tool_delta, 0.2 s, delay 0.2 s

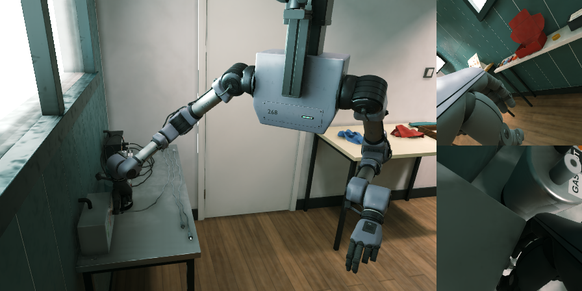R -416 812 1186, 6 87 -50, -11 50 86, 37, tips 15 21 125, 23 73 126, 5 73 125, -11 40 66, -27 38 59. L 417 677 738, -15 95 -28, 55 32 77, 34, tips 15 -23 124, 23 -72 125, 5 -72 125, -11 -40 66, -27 -38 60. Base. Camera 878, 1 38 92, 100 -3 0

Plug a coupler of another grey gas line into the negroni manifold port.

R498500487500500500498t500501500i500499500m500499500r500500500l500500500 L500500500500500500501t500500500i500500500m500500500r500500500l500500500 B500500500
